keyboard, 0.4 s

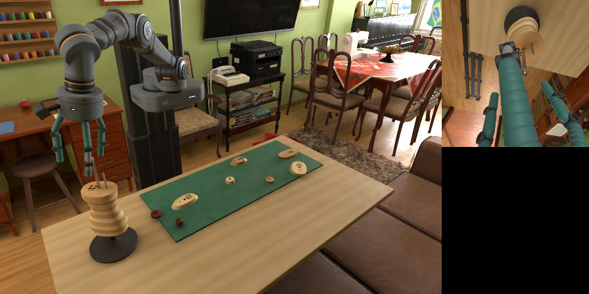R -368 404 642, -18 98 -4, 98 19 6, 101. Base. Camera 1526, 0 49 87, 100 1 0

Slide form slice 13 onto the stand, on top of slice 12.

> d73 r30 w38 i3 q16 l1
